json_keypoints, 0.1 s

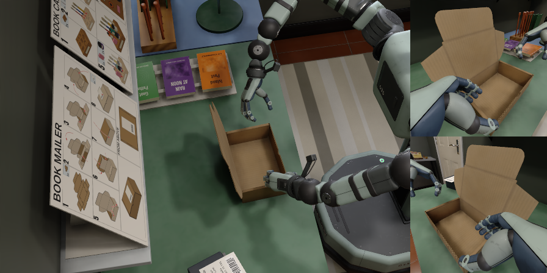R 489 -118 143, -33 58 -75, 93 35 -13, 53, tips 12 7 104, 18 72 105, 3 72 105, -11 72 102. L 488 118 142, -33 -58 -75, -93 35 14, 53, tips 12 -6 105, 18 -72 105, 4 -72 105, -11 -72 102. Base. Camera 802 930 1653, -6 -55 -83, -97 21 -7
{"right": {"points": [528.2, -187.3, 232.6, 455.1, -130.5, 147.9, 523.0, -104.9, 138.2], "thumb": [12.4, 6.6, 104.3], "index": [17.8, 72.4, 105.2], "middle": [3.5, 72.3, 105.2], "ring": [-10.9, 72.2, 101.7]}, "left": {"points": [527.7, 187.2, 231.2, 454.5, 130.2, 146.8, 522.2, 104.9, 136.7], "thumb": [12.2, -6.3, 104.5], "index": [17.7, -71.6, 105.4], "middle": [3.8, -72.4, 105.5], "ring": [-10.8, -71.9, 102.1]}, "base": [0.0, 0.0, 0.000]}

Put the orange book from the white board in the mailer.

{"right": {"points": [522.3, -191.4, 231.6, 449.2, -123.8, 155.1, 518.8, -106.3, 139.5], "thumb": [12.5, 6.6, 104.3], "index": [17.8, 72.3, 105.2], "middle": [3.7, 72.5, 105.1], "ring": [-10.9, 72.4, 101.7]}, "left": {"points": [520.8, 192.0, 230.7, 448.5, 123.9, 153.9, 518.5, 107.2, 138.2], "thumb": [12.3, -6.1, 104.5], "index": [17.6, -71.5, 105.3], "middle": [3.9, -72.2, 105.4], "ring": [-10.8, -72.1, 102.2]}, "base": [-0.1, 0.1, 0.000]}
